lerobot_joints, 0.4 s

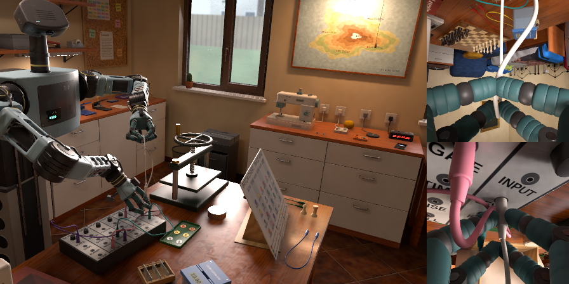R joints 63 14 -111 101 14 -70 7, 428 44 846, 62 18 -77, -27 96 1, 3, tips 18 -6 129, 19 13 130, -19 6 132, -19 -3 133. L joints 75 72 -84 140 -114 29 107, 417 53 1115, 44 -75 -50, 86 51 0, 0, tips 19 4 110, 19 -6 110, -19 -6 129, -19 7 129. Torso joints 776. Base. Camera 943 -1064 1509, -22 93 -30, 97 25 6
{"right_j1.pos": 63.1, "right_j2.pos": 14.2, "right_j3.pos": -111.4, "right_j4.pos": 101.3, "right_j5.pos": 14.3, "right_j6.pos": -69.9, "right_j7.pos": 7.4, "right_grip.pos": 3, "right_thumb_x.pos": 17.8, "right_thumb_y.pos": -6.1, "right_thumb_z.pos": 129.1, "right_index_x.pos": 18.6, "right_index_y.pos": 13.2, "right_index_z.pos": 130.4, "right_middle_x.pos": -18.6, "right_middle_y.pos": 5.7, "right_middle_z.pos": 132.0, "right_ring_x.pos": -18.6, "right_ring_y.pos": -3.3, "right_ring_z.pos": 132.5, "left_j1.pos": 75.1, "left_j2.pos": 71.7, "left_j3.pos": -83.8, "left_j4.pos": 139.7, "left_j5.pos": -113.6, "left_j6.pos": 29.4, "left_j7.pos": 107.0, "left_grip.pos": 0, "left_thumb_x.pos": 18.6, "left_thumb_y.pos": 3.5, "left_thumb_z.pos": 110.0, "left_index_x.pos": 18.6, "left_index_y.pos": -6.5, "left_index_z.pos": 109.9, "left_middle_x.pos": -18.6, "left_middle_y.pos": -6.3, "left_middle_z.pos": 129.5, "left_ring_x.pos": -18.6, "left_ring_y.pos": 6.8, "left_ring_z.pos": 129.3, "t1.pos": 776.0, "forward.pos": 0.0, "left.pos": 0.0, "turn_left.pos": 0.0}

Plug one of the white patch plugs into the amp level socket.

{"right_j1.pos": 63.3, "right_j2.pos": 14.5, "right_j3.pos": -111.4, "right_j4.pos": 101.9, "right_j5.pos": 14.3, "right_j6.pos": -70.6, "right_j7.pos": 7.3, "right_grip.pos": 0, "right_thumb_x.pos": 18.6, "right_thumb_y.pos": 20.1, "right_thumb_z.pos": 111.1, "right_index_x.pos": 18.6, "right_index_y.pos": -28.1, "right_index_z.pos": 99.8, "right_middle_x.pos": -18.6, "right_middle_y.pos": -36.3, "right_middle_z.pos": 94.7, "right_ring_x.pos": -18.6, "right_ring_y.pos": 39.4, "right_ring_z.pos": 92.1, "left_j1.pos": 75.2, "left_j2.pos": 71.8, "left_j3.pos": -83.7, "left_j4.pos": 139.9, "left_j5.pos": -113.7, "left_j6.pos": 29.5, "left_j7.pos": 107.2, "left_grip.pos": 0, "left_thumb_x.pos": 18.6, "left_thumb_y.pos": -10.9, "left_thumb_z.pos": 97.0, "left_index_x.pos": 18.6, "left_index_y.pos": 14.9, "left_index_z.pos": 87.2, "left_middle_x.pos": -18.6, "left_middle_y.pos": -2.6, "left_middle_z.pos": 128.0, "left_ring_x.pos": -18.6, "left_ring_y.pos": 2.7, "left_ring_z.pos": 127.7, "t1.pos": 775.7, "forward.pos": 0.0, "left.pos": 0.0, "turn_left.pos": 0.0}
